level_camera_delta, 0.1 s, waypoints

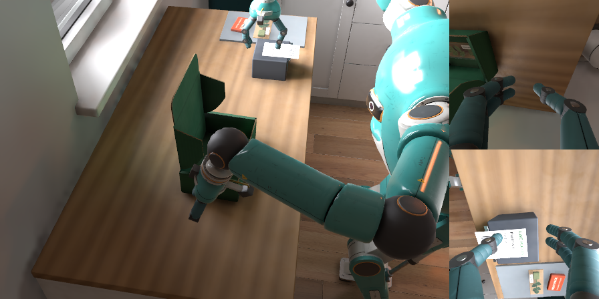R 110 829 1290, 0 100 -1, -98 0 20, 72, tips 0 -45 146, 12 44 147, -12 44 147. L -65 800 643, -28 93 25, -28 17 -94, 29, tips 0 24 145, 12 -22 146, -12 -23 146. Base. Camera 951, -1 71 71, 100 1 0

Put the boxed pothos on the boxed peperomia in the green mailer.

R508500562500504499501t500499500i500500500m500500500 L500500499500500500501t500500500i500500500m500500500 B500499500
